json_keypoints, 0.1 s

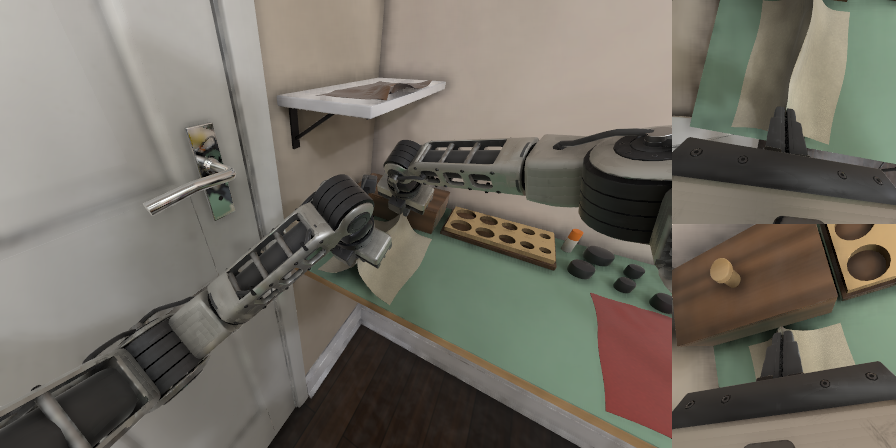R 685 -173 70, 54 -23 -81, -57 -80 -15, 2. L 517 -51 70, 51 -20 -83, -57 -81 -15, 2. Base. Head 0 34. Camera 128 0 407, 83 0 -56, 0 -100 0
{"right": {"points": [620.8, -144.8, 167.0, 691.6, -163.9, 71.4, 679.1, -181.5, 68.1]}, "left": {"points": [455.2, -26.8, 170.0, 510.4, -60.0, 68.2, 522.8, -42.3, 71.5]}, "base": [0.0, 0.0, 0.000], "head": [0.001, 0.599]}

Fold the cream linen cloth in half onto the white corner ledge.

{"right": {"points": [607.1, -165.2, 180.4, 680.8, -180.1, 86.3, 669.4, -196.0, 82.1]}, "left": {"points": [441.4, -48.1, 183.0, 501.2, -75.1, 82.0, 512.4, -59.2, 86.3]}, "base": [0.0, -0.1, 0.000], "head": [0.003, 0.598]}
